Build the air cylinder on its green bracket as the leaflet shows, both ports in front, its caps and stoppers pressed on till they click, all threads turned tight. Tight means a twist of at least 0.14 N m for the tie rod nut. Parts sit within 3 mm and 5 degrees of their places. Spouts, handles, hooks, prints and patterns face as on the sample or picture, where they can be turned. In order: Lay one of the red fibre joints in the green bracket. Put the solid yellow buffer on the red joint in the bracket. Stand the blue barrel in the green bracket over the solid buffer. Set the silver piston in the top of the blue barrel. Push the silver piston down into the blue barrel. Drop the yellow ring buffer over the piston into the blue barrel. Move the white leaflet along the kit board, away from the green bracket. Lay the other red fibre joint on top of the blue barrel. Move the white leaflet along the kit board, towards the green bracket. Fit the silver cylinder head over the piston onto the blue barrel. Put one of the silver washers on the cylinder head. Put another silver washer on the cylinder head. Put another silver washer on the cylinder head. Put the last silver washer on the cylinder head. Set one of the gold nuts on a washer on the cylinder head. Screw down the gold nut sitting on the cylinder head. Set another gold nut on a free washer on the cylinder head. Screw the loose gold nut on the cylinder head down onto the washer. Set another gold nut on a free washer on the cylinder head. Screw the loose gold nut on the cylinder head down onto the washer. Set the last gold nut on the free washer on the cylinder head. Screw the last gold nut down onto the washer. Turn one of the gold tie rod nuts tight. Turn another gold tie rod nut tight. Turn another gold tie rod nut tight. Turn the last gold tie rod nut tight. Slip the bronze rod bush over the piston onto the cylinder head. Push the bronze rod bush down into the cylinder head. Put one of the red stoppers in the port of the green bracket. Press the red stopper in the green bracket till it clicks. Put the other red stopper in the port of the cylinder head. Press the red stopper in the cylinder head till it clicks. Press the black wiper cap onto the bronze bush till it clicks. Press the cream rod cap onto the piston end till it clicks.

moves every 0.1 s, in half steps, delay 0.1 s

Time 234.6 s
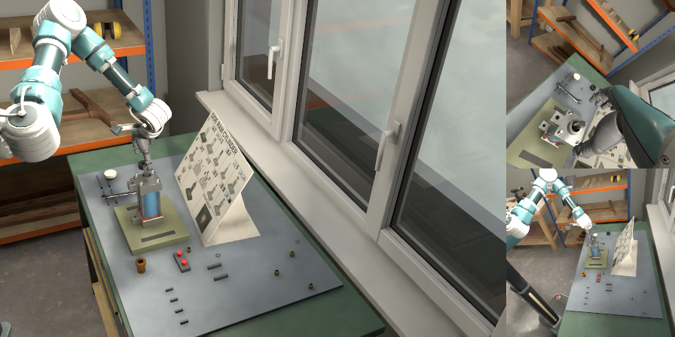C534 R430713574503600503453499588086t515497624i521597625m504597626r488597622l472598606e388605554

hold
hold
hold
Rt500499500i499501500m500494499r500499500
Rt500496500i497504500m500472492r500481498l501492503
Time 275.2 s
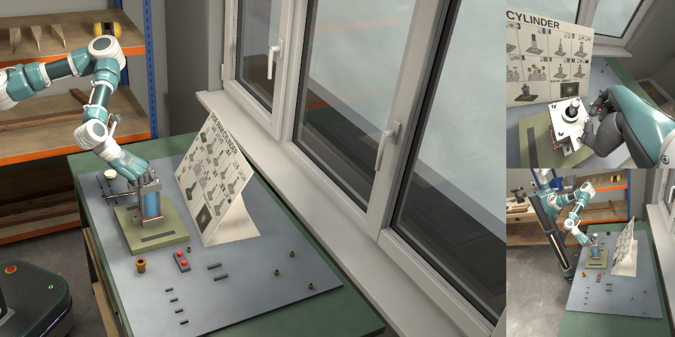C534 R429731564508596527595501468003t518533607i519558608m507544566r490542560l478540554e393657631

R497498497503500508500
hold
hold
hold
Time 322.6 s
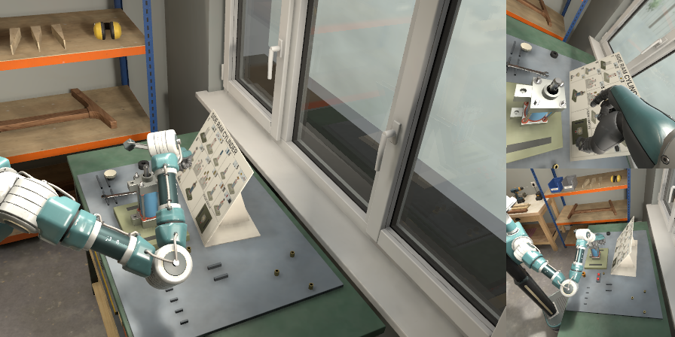C534 R458725561505600506513493599036t515512625i515584625m506543574r490540566l479539560e461722465

R581538448495504491500t500509500i500488500e498494427
R583536452495504491500t500508500i500488500
R584536456497504491500t500498500i500499500
R585538460497504491500t500504499i500494499m500500499r500501499l500500499
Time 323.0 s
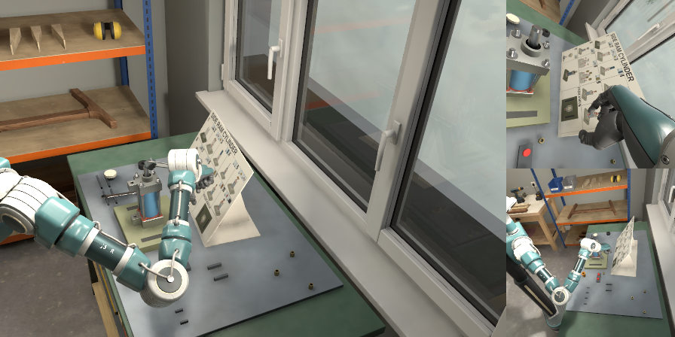C534 R476733551511599503516495599021t515522625i515571626m506543574r490540566l479539560e461721452

R589538465497504491500t500501500i500497500m500500501r500501500l500501500
R592538472495504491500t500504500i500495500l500501500
R593538480495504491500t500501500i500501500m500500501r500500501l500500501
R592538491497504491500t500505499i500496499m500500499r500500499l500499500
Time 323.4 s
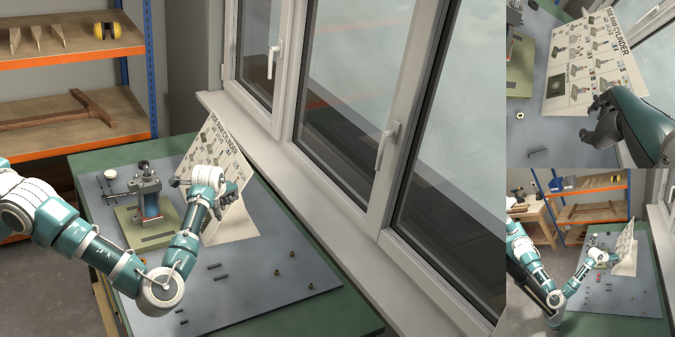C534 R496741544517599500518497598017t515524624i515568625m506543574r490541566l479540560e460720447

R592536497497504491500t500502500i500499500m500501500r500499500
R594536503497504491500t500502500i500498500
R594534508497504491500t500506499i500494499m500500498r500500498l500501498
R593536512497504491500t499500500i499500500m499500500r500501500l500501500
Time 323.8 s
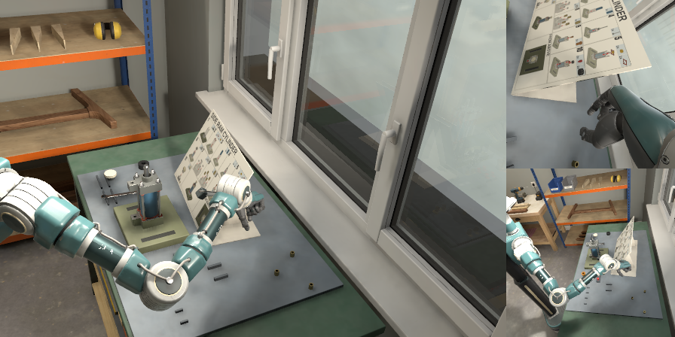C534 R517749544523597497521499598012t515527624i515565625m506544574r490540565l478539559e462719454

R593534512497504491500t500499500m500500501r500500501l500500501
R593536512499504490500
R591540513499504490500
R578548511497504491500
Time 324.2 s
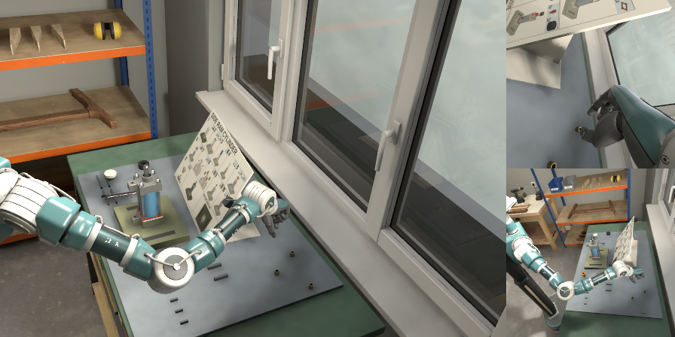C534 R538758546528596494524499597014t515527624i515567625m507544574r490540566l478539560e463719467

R557556506497502491500
R532556501497502491500
R515546499
R504528499501502496500
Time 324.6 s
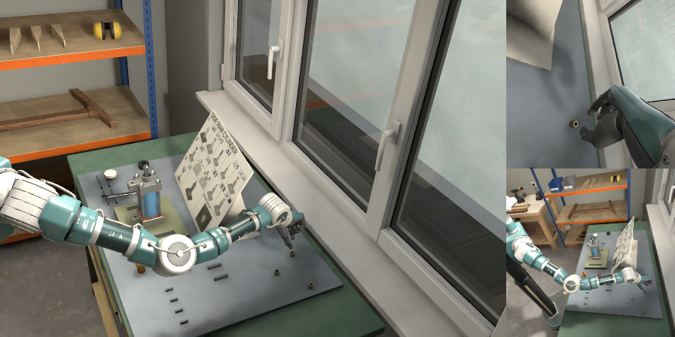C534 R547769546532594491525501597014t515527624i515567625m507544575r490540566l478539560e462720477

R500510500
hold
hold
hold
hold
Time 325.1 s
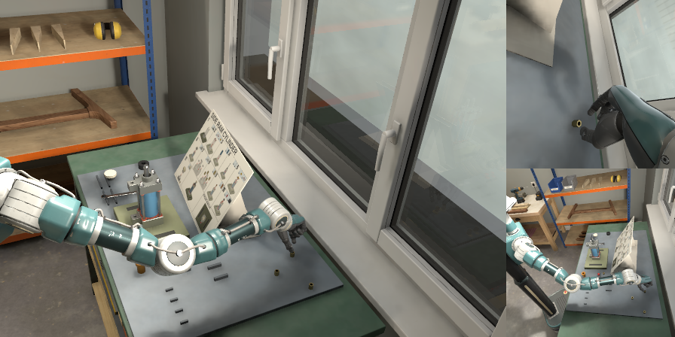C534 R547771546533594491526500597014t515527624i515567625m507544575r490540566l478539560e462720478

hold
R495496498
hold
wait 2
R501512496500502500500
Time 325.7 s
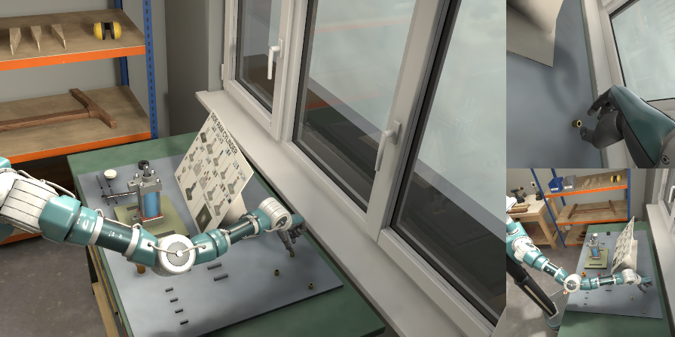C534 R547771546533594491526500597014t515527624i515567625m507544575r490540566l478539560e462721477

R502528493
R500536494500502500500
R499528496
R497516497
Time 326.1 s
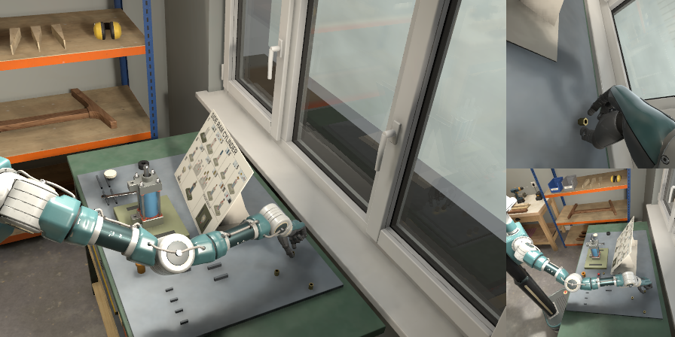C534 R548777545533594490528500596014t515527624i515567625m507544575r490540566l478539560e461722480

hold
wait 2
Rt500502500i500498500
Rt500504500i501496500
Ri501495500
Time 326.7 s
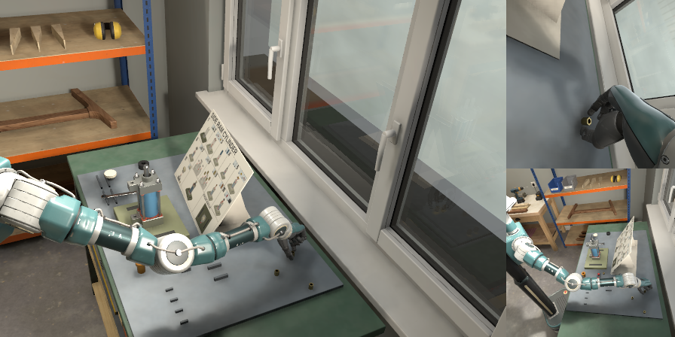C534 R548778545533594491527500596011t515528624i515565625m507544575r490540566l478539560e461722480

Rt500503500i501496500
Rt500503500i500496500
Rt500503500i500496500
Rt500503500i500496500
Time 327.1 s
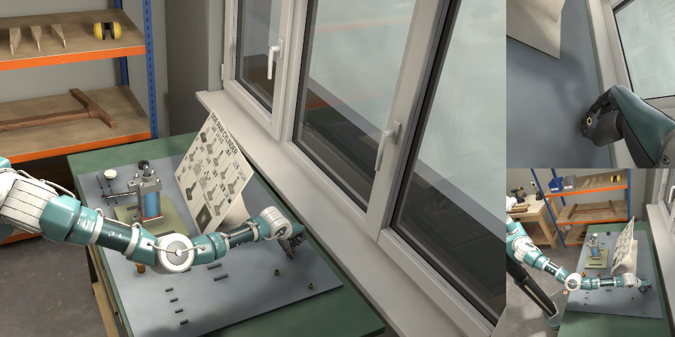C534 R548778545533594491527500596005t515532624i516560625m507544575r490540566l478539560e461722480

Rt499503500i500495500
Rt500499500i500499500
Rt500504499i501496498m500500499r500500499l501500499
Rt501509498i501492497m500500497r500500497l501500497
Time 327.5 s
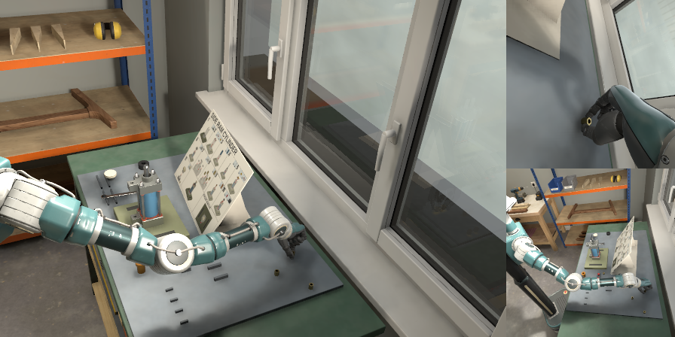C534 R548778545533594491527500596004t515532624i516558625m507544574r490540566l479539560e461722480

Rt501512496i501490496
Rm500500497r500500497l501500497
Ri502489497m500500497r500500497l501500497
Rt501510497m500500497r500500497
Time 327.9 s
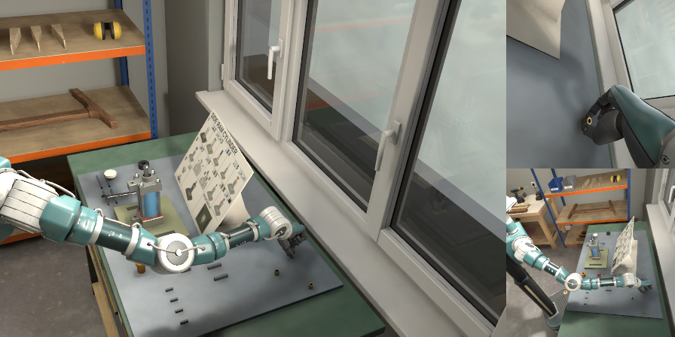C534 R548778545533594491528500596002t515534624i516557625m507544571r490540562l479539556e461722480

Rm500500497r500500497l500500498
Rm500500497r500500497l500500498
R497494499
R497482499m500500497r500501498l500501498
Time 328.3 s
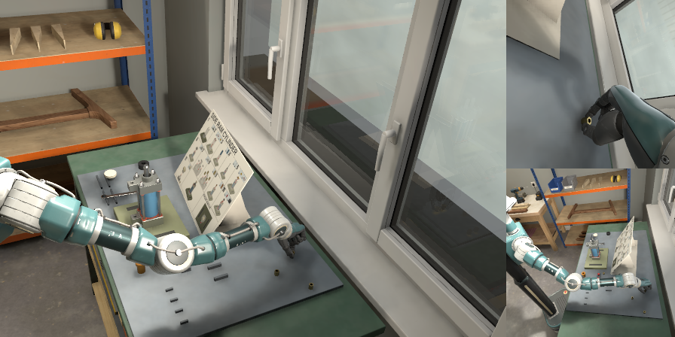C534 R548778545533594491527500596002t515534624i516557626m507544567r491540559l479539553e461722480

R492466496
R482452490m500500497
R468442481r499501499l500501499
R445438469
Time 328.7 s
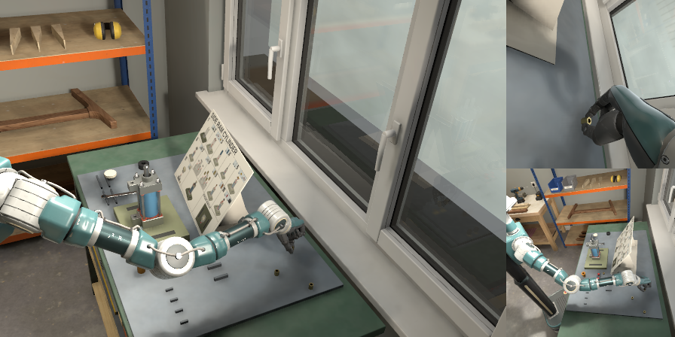C534 R545769544533594491527500596002t515534624i516557626m507544564r490541557l479540552e462722472

R424438459
R414438454t502510497m500501499r500501499l500501499
R412436454e494478405
R412436454e491476414
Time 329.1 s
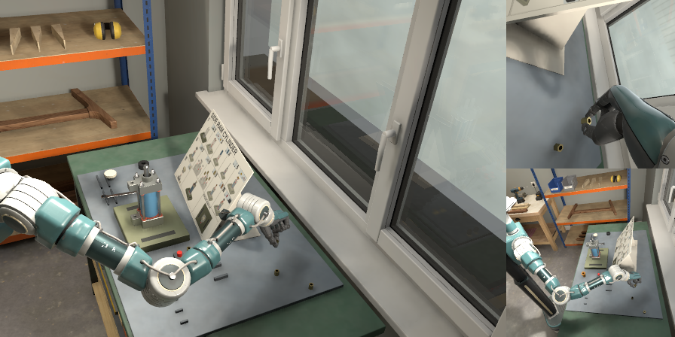C534 R529756536534594491527500596002t516534624i516557626m507545563r490542556l478542551e461719450

R414436454r500502499e486480424
R421440456e483490438
R429446461501502502500
R445460470
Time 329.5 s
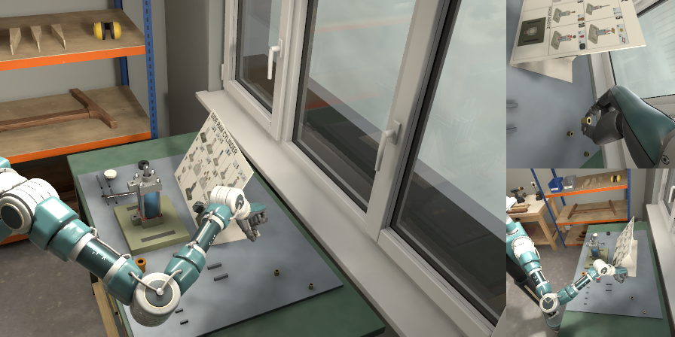C534 R512744528534594491527499596002t516534624i516557626m507545563r490543555l478542550e457717436

R463472479
R481486488
R492494496498500501500
R497498499
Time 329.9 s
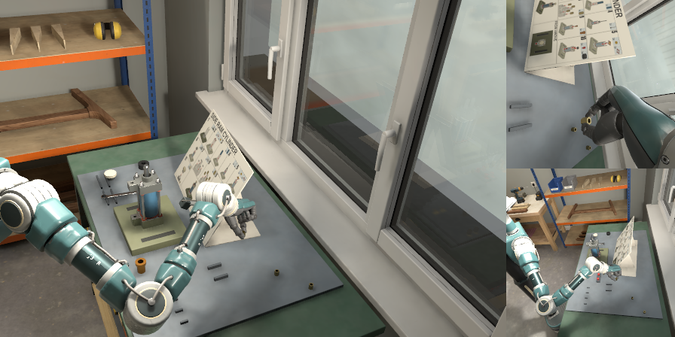C534 R508741525533594491527500596002t516534624i516557626m507545563r490543555l478542550e456718434

hold
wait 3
R500498500
hold
hold
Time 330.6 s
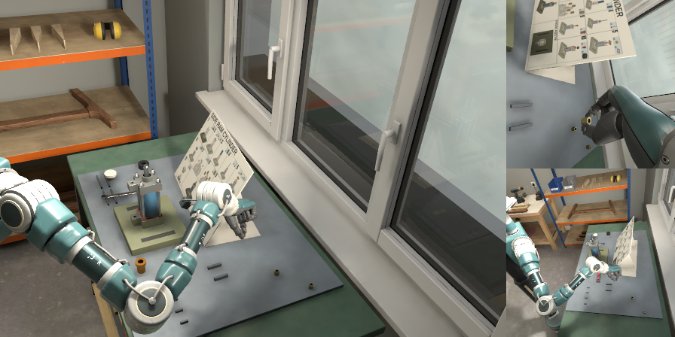C534 R508740525533594490527500596002t516534624i516557626m507545563r490543555l478542550e456717434

hold
B501502500
B505508500
B510516500
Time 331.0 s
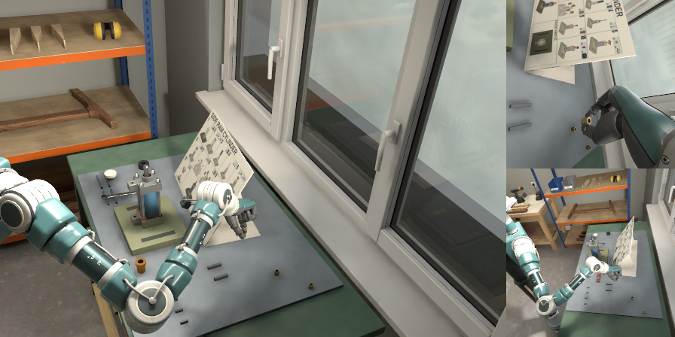C534 R508741526533594491527500596002t516534624i516557626m507545563r490543555l478542550e455717435

B515525499
B519533499
B524540499
R496500501 B528547499
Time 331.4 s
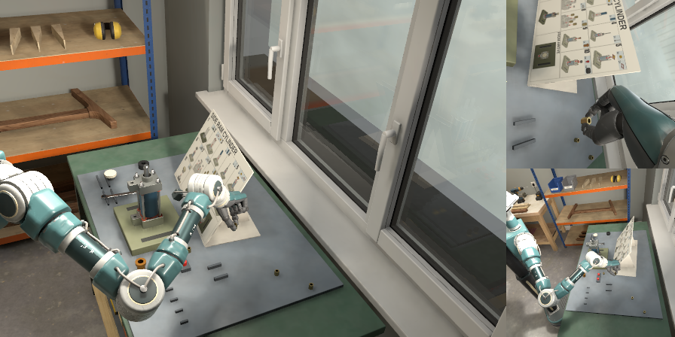C534 R498740537533594490528500596002t516534624i516557626m507545563r490543555l478542550e446717447

B531552499
B533556499
B535558499
B536560499
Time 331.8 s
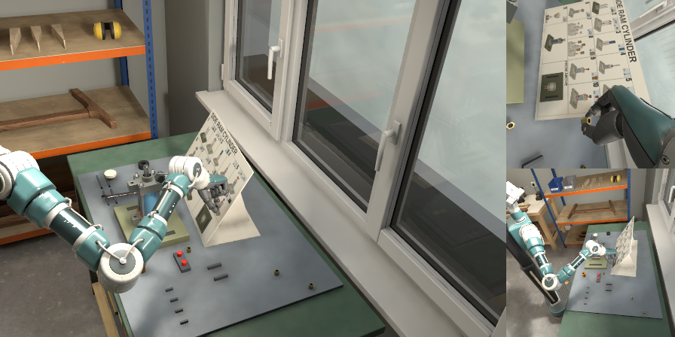C534 R483741559533594490528500596002t516534624i516557626m507545563r490543555l478542550e430717468

B536561499
B536561499
B536560498
B534557498
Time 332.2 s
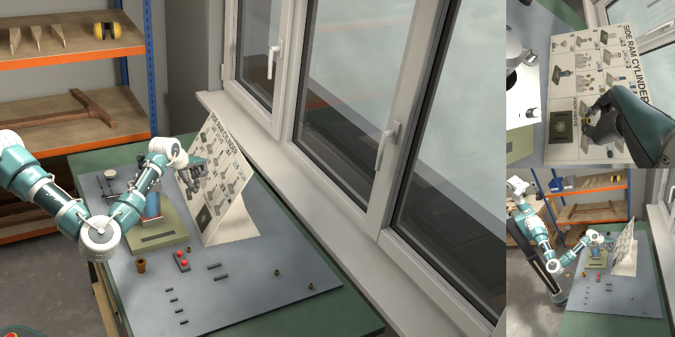C534 R465741582533594490528500596002t516534624i516557626m507545563r490543555l478542550e413717491

B531552499
B528547499
R499498496 B524541499
B520534499
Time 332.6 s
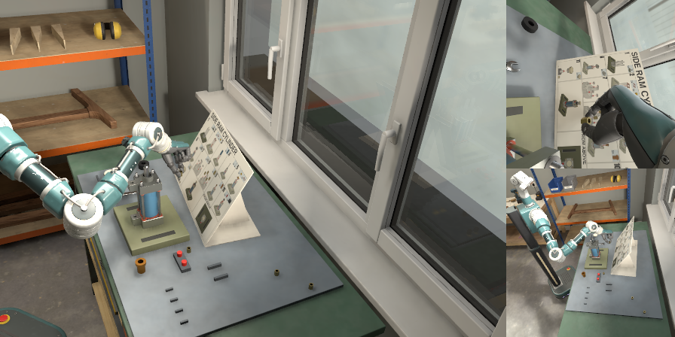C534 R452741601533594490529500596002t516534624i516557626m507545563r490543555l478542550e399717510

B516526500
B511518500
B506510500
hold
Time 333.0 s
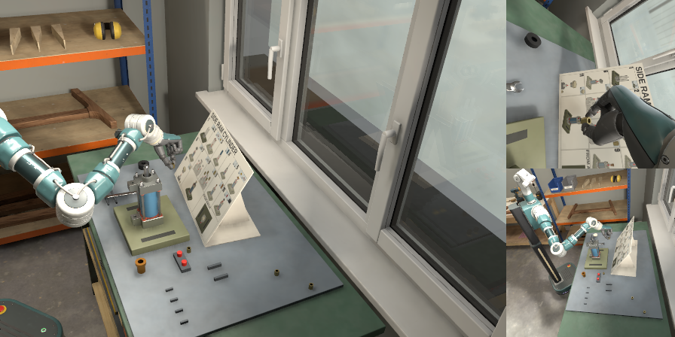C534 R446741609533594490529500596002t516534624i516557626m507545563r490543555l478542550e393717518

hold
hold
hold
hold
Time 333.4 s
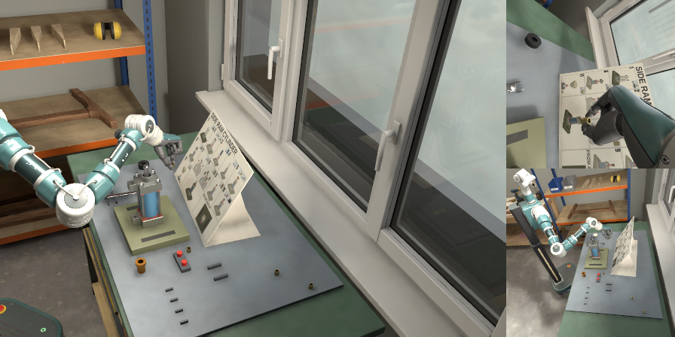C534 R446741608533594490529500596002t516534624i516557626m507545563r490543555l478542550e393717518

hold
hold
hold
hold
Re507476489
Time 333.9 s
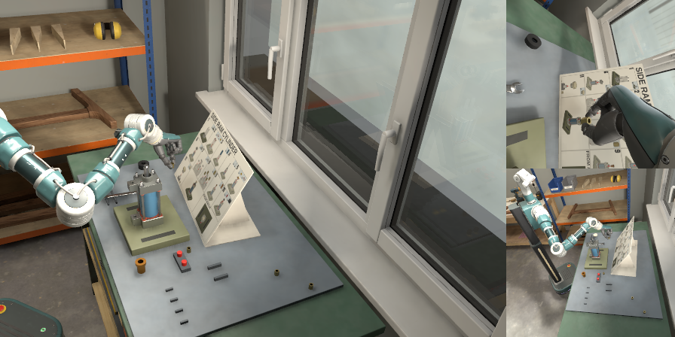C534 R446741609533594490529500596002t516534624i516557626m507545563r490543555l478542550e393717518

Re512454479
R497498497e515442478
Re512446481
R497498499e512448485
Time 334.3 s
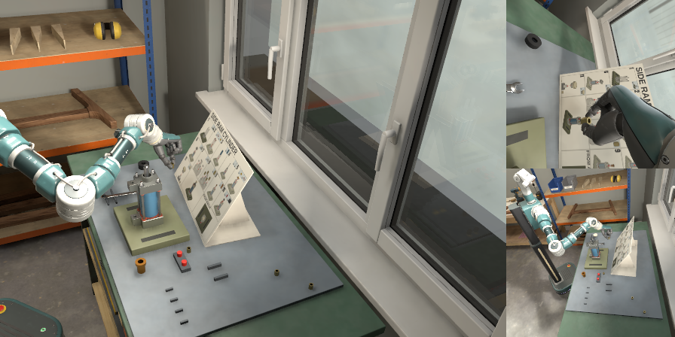C534 R446741609533594490529500596002t516534624i516557626m507545563r490543555l478542550e396707514

R497498499e509454488
Rt502510498i501489496e507458489
Re506464494
hold
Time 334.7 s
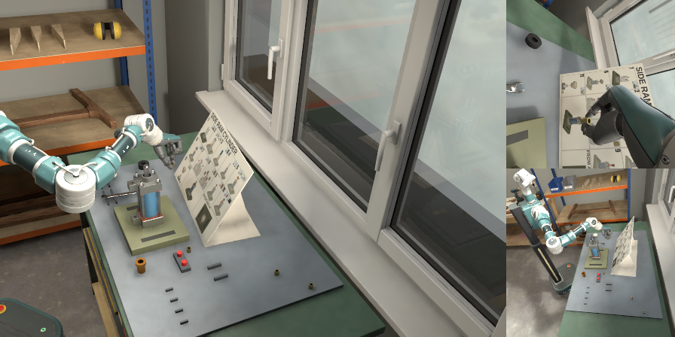C534 R446741609533594490528500596003t516534624i516557625m507545563r490543555l478542550e397697512

hold
R497496499500502500500
R495494493500508500500
R493488487500514500500
